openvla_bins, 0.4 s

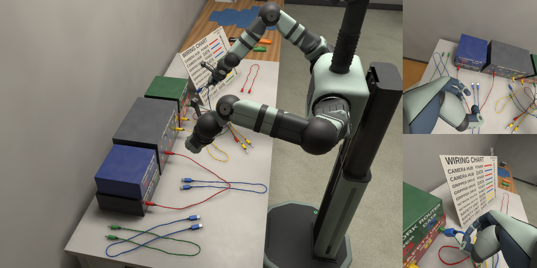R 24 -225 1638, -53 67 52, 27 -45 85, 0, tips 15 30 91, 16 42 92, 6 38 53, -8 36 47. L -2 11 1093, 29 -12 95, 69 -66 -30, 14, tips 14 -21 90, 14 -59 92, 6 -37 62, -8 -34 55. Base. Camera 1867, -1 -76 -65

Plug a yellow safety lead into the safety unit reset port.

129 128 129 128 128 128 0 128 128 128 128 128 128 128 128 128 128 128 128 128 127 130 128 128 128 45 128 128 128 128 128 128 128 128 128 128 128 128 128 128 128
